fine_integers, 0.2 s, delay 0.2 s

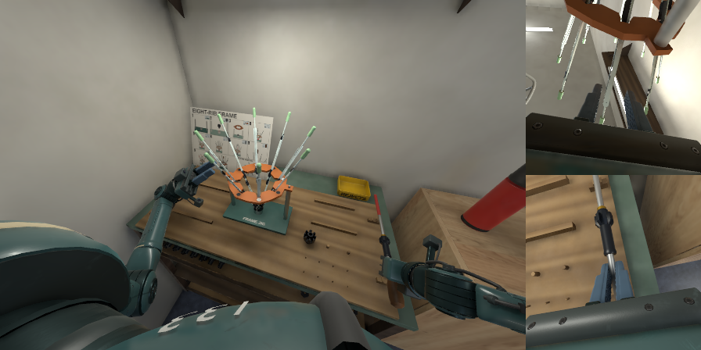R 432 -244 822, 58 0 -82, 0 -100 0, 8. L 468 323 1007, 33 -77 55, 92 40 1, 36. Base. Head 19 40. Camera 110 28 1343, 72 25 -64, 33 -95 0
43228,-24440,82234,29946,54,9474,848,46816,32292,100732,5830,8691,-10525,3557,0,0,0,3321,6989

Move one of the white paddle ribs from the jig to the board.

42992,-24417,81676,29949,25,9479,47,46815,32282,100725,5830,8689,-10530,3557,-12,14,1,3311,6989
